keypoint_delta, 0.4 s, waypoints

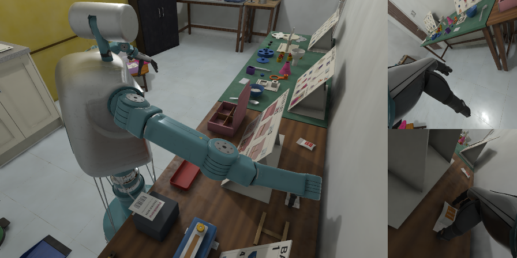R 363 756 486, 0 100 0, 52 0 85, 56, tips 15 -2 124, 15 95 125, 7 44 74. L -306 633 1297, 0 100 0, -87 0 -50, 96, tips 15 12 123, 21 -106 124, 4 -106 125. Base. Camera 772, -2 65 76, 100 2 0

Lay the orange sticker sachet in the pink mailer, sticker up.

R500500500509500516490500485t500513500i500487500m500500500
